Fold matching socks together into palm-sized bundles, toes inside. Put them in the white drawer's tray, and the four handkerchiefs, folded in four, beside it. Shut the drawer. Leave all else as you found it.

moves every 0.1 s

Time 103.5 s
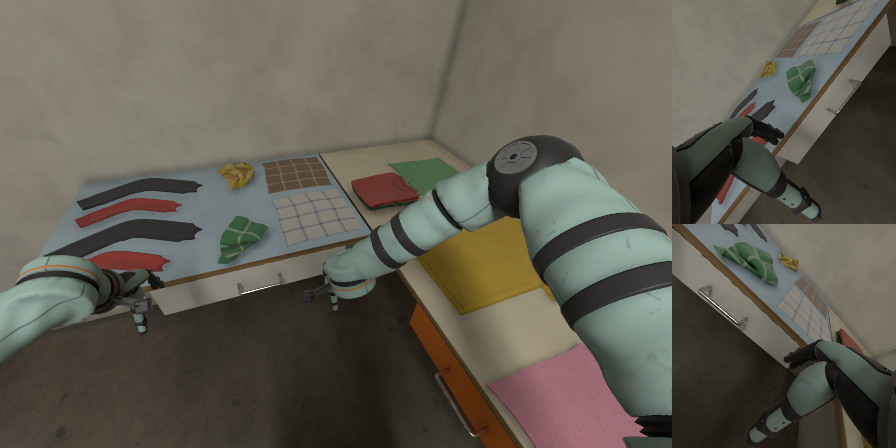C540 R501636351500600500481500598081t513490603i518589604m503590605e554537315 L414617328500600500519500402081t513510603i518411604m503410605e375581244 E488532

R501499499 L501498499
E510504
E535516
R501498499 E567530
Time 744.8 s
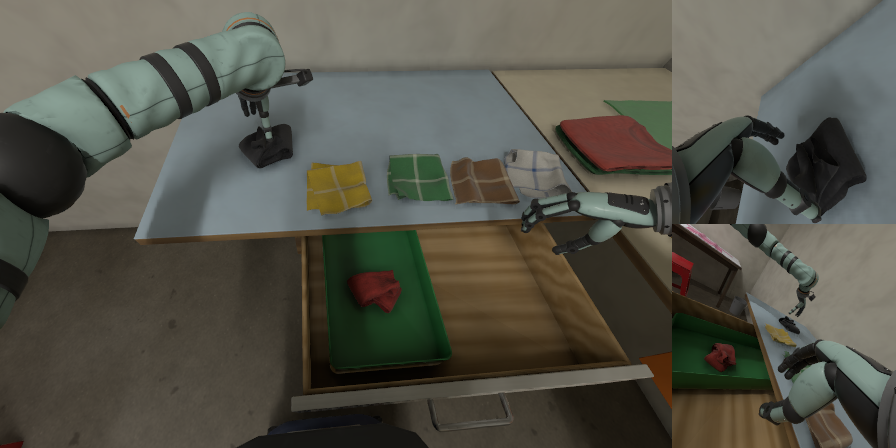C555 R581587306469595501422474557044t512511605i518567605m504568605e634553224 L462589377499600501551502414081t512510603i518411604m504410605e430544294 E495538

L499502499
L499507501
L498514502
L496520503500500499500
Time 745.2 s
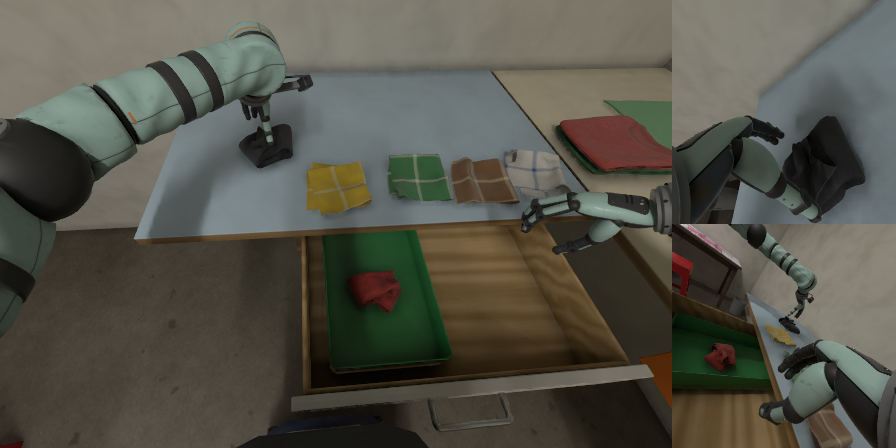C555 R581587306469595501422474557044t512511605i518567605m504568605e634553224 L461592378499600501551502414081t512510603i518411604m504410605e431546294 E495538

L496521502
L498518501
L499515499500500500500
L499513499
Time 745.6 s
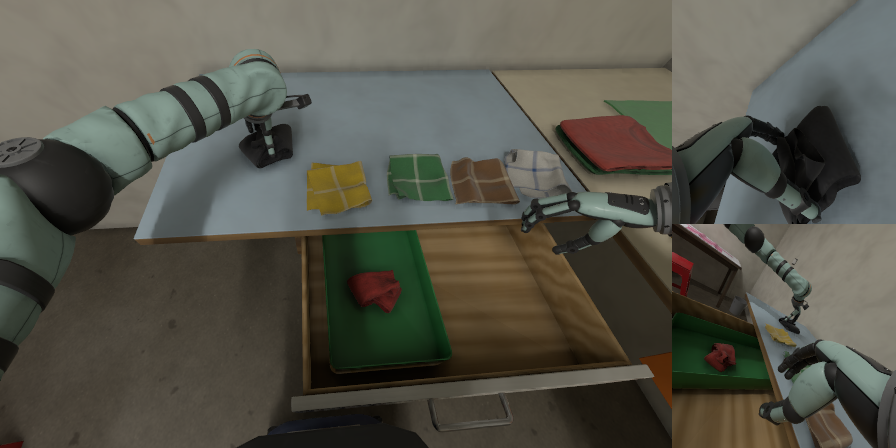C555 R581587306469595501422474557044t512511605i518567605m504568605e634553224 L461601379500600501551501414081t512510603i518411604m504410605e433551294 E495538

L499511498
L499510498
L499508498
L499505498
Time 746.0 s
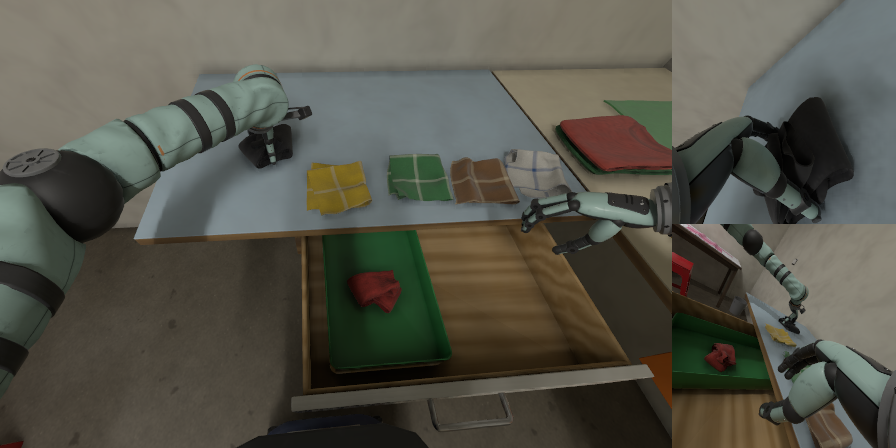C555 R581587306469595501422474557044t512511605i518567605m504568605e634553224 L461607379499600501551501414081t512510603i518411604m504410605e433553294 E495538

hold
L499499498
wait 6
Lt501498501i499505502m500501500
Lt501494502i499508502m500502500
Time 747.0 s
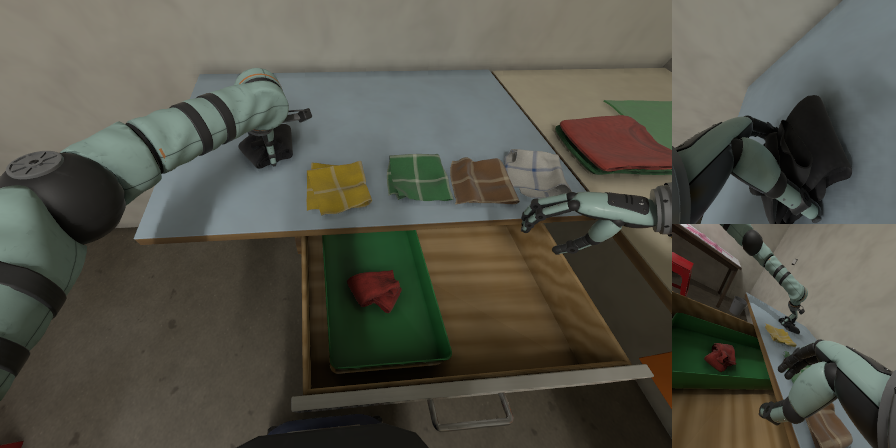C555 R581587306469595501422474557044t512511605i518567605m504568605e634553224 L461607379499600501551501414081t512510603i518412604m504410605e433554294 E495538

Lt500489503i499510503m500504501
Lt500491502i500508501
Lt500490502i500508500m500505500
L499499498
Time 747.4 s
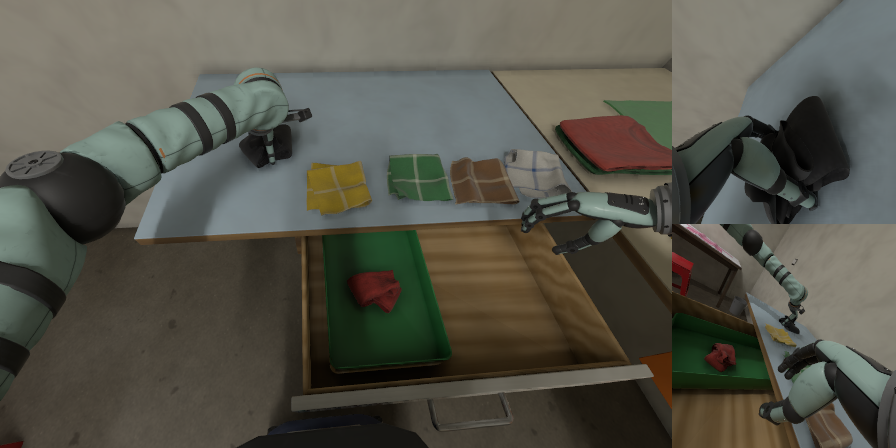C555 R581587306469595501422474557044t512511605i518567605m504568605e634553224 L461607379499600501551501414071t513501606i517422607m504414606e433554294 E495538

Lt500494501i500504500m500504500
Lt500494501i500504500m500504500
Lt500494500
hold
Lt500495500i500503500m500502500
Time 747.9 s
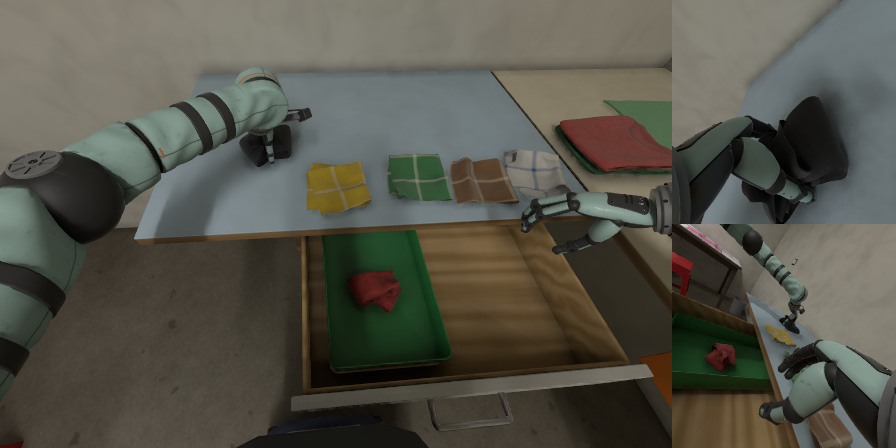C555 R581587306469595501422474557044t512511605i518567605m504568605e634553224 L461607379500600500551501414061t513497606i517427606m504419605e433554294 E495538

Lt500494500m500502500
Li500503500m500503500
hold
Lt500494500i500503500
Lm500502500
hold
Lt501494499i500503499m500502500
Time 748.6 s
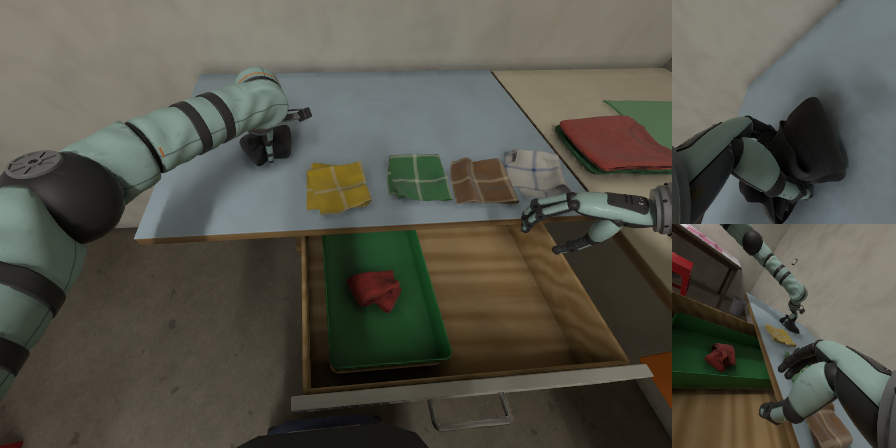C555 R581587306469595501422474557044t512511605i518567605m504568605e634553225 L461607379500600500551500414054t512493606i517431606m504423605e433554294 E495538

Lm500502500
Lt501493499i500503499m500503500
Lt500492499i500505499m500505499
Lt500491499i500506499m500506499
Lt500491498i500507499m500506499
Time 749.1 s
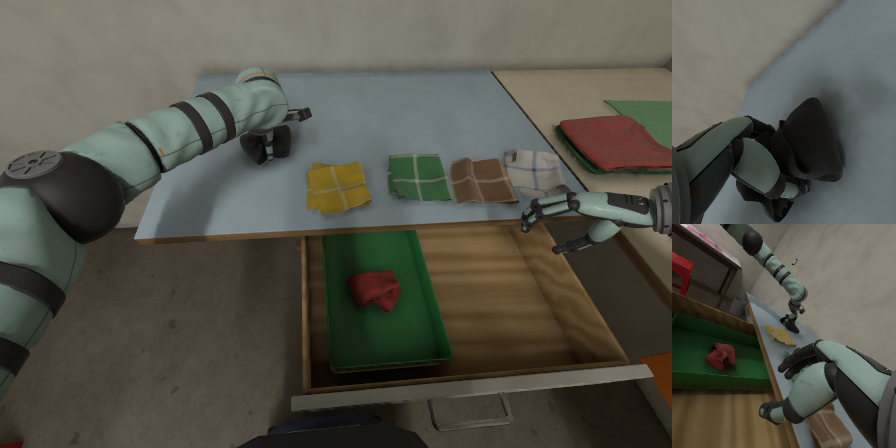C555 R581587306469595501422474557044t512511605i518567605m504568605e634553224 L461607379500600500551501414043t513488605i517436605m504429605e433554294 E495538

Lt500491499i500507500m500506500
Lt500491499i500507500m500506500
Lm500505500
Lt500492499i500506499m500505500
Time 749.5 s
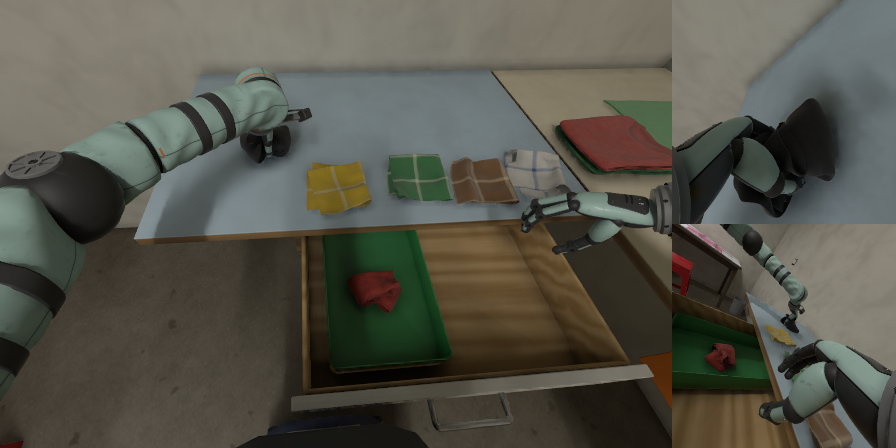C555 R581587306469595501422474557044t512511605i518567605m504568605e634553224 L461607379500600501551501414029t513480604i517443605m504435605e433554294 E495538

Lt501493499i500506499m500505500
Lt501493499i500506499m500505500
Lt500494499i500506499m500504500
Lt500494499m500503500
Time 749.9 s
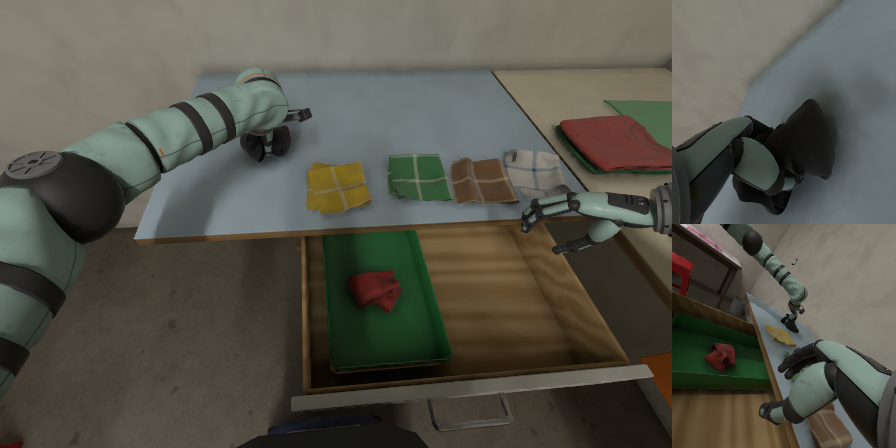C555 R581587306469595501422474557044t512511605i518567605m504568605e634553224 L461607379499600501551501414020t513476604i517447604m504441605e433554294 E495538

Lt500493499i500506499m500503500
hold
Lt500493498i500506499m500503499
Lt500493498
Lt500492498i500506498m500503499
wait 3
Li499506499
hold
hold
L499497498m500502500
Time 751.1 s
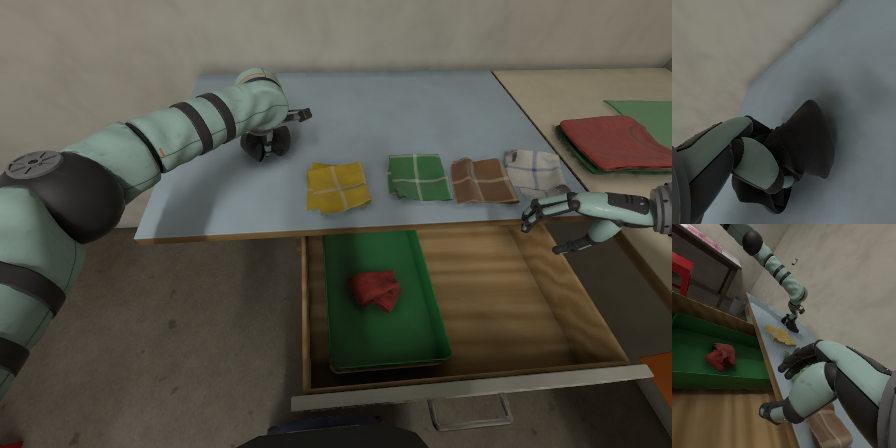C555 R581587306469595501422474557044t512511605i518567605m504568605e634553224 L461607379499600501551501414015t513474603i517449605m504445604e433554294 E495538

L499494498
L499491498t501492498
L499489498i500507498m500502500
L499488498
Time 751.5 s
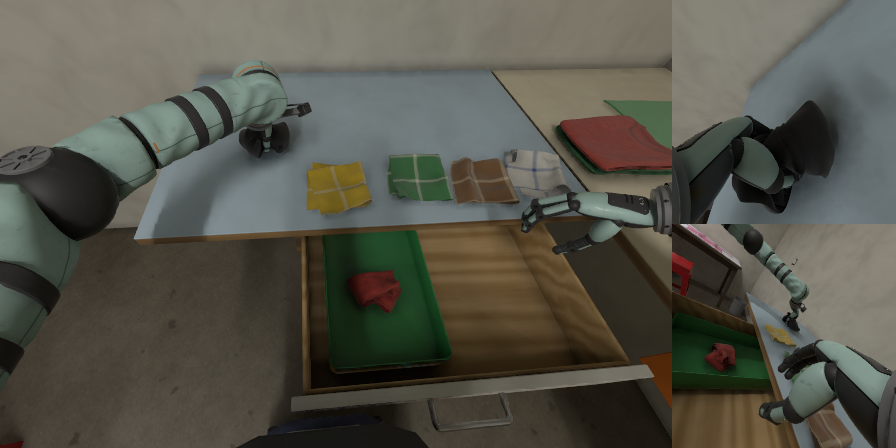C555 R581587306469595501422474557044t512511605i518567605m504568605e634553224 L461604379499600501551501414014t513474603i517449605m504446605e433552294 E495538

L500487498
L501485496m500502499
L502483494
L502482492
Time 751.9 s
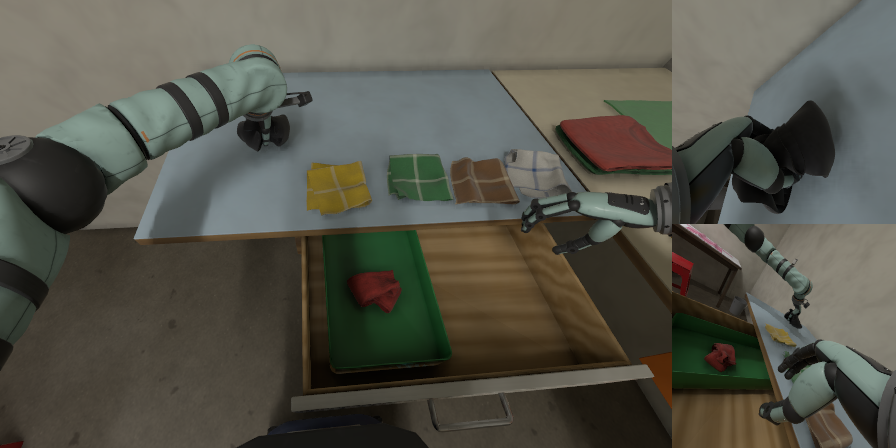C555 R581587306469595501422474557044t512511605i518567605m504568605e634553224 L461598377499600501551501414014t513474603i517450605m504446604e431550294 E495538

L503482492e499489500
L503486493
L502489494
hold
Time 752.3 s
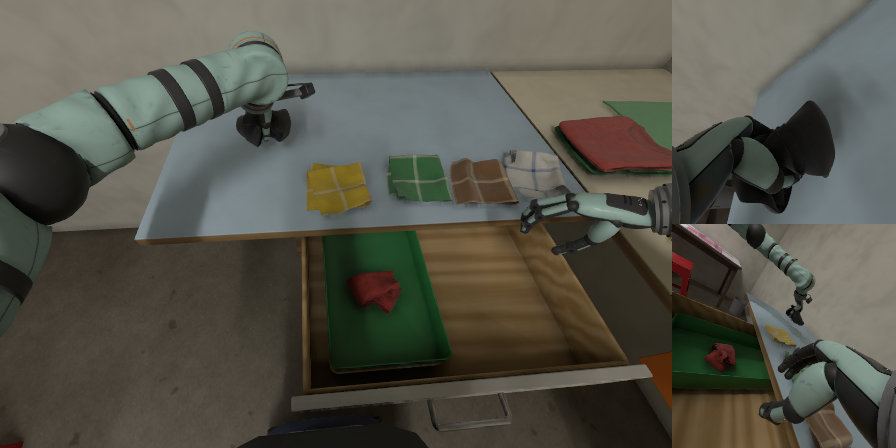C555 R581588306469595501422474557044t512511605i518567605m504568605e634553224 L463593375499600501551501414014t513474604i517450605m504446604e429546294 E495538

hold
hold
hold
L502497494500502500500
L505497490500504500500
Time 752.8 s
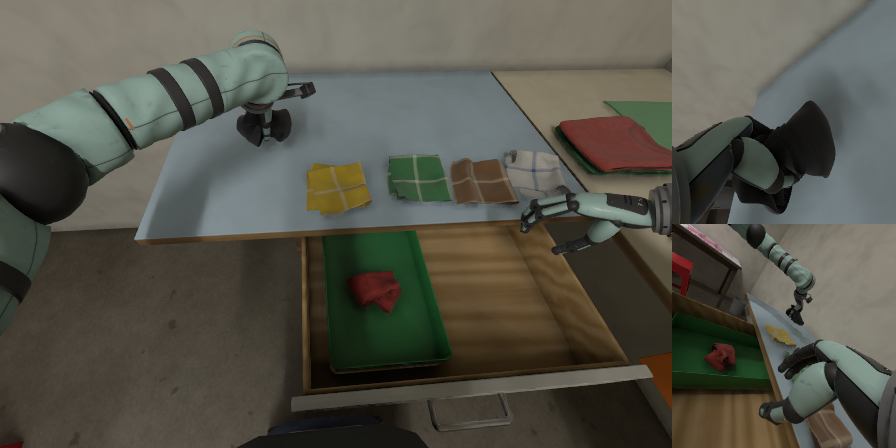C555 R581588306469595501422474557044t512511605i518567605m504568605e634553224 L463593374499600501550501414014t513474604i517450605m504446604e429546294 E495538

L509497484500505500500
L514496478500505500500
L518495473499506500500
L521495469499507499500t500491498
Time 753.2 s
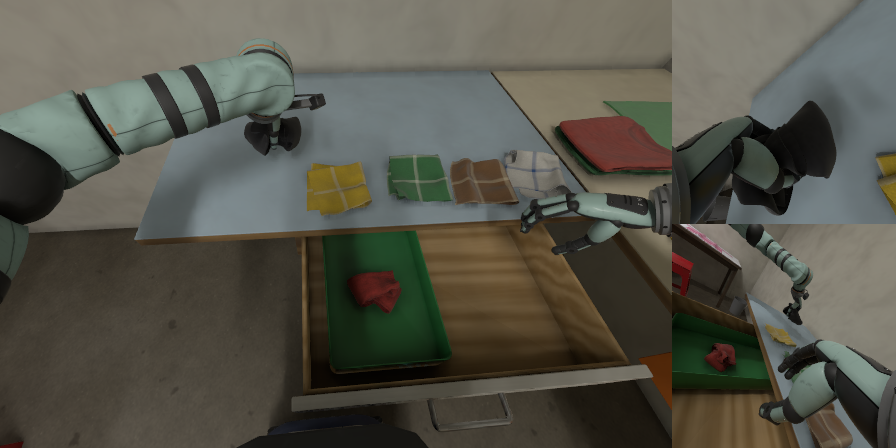C555 R581588306469595501422474557044t512511605i518567605m504568605e634553224 L470592366499600501543501410014t514474604i517450605m504446604e424545293 E495538

L524495466499508499500
L525495465499508500500
L525495464499508500500
L524496464499507500500
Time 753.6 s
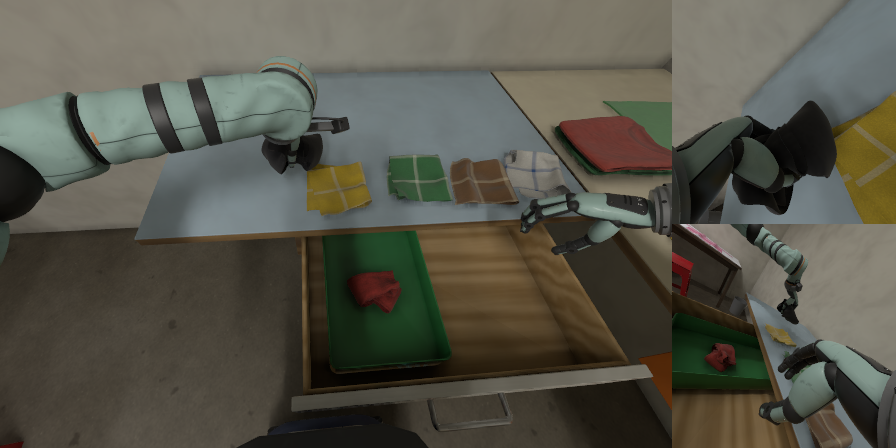C555 R581588306469595501422474557044t512511605i518567605m504568605e634553224 L480590351499600501532501405013t514474604i517450605m504446604e421543293 E495538

L523497465499507500500t500492498
L522498467499507499500
L521498468498507499500t500493498
L520499468497507500500
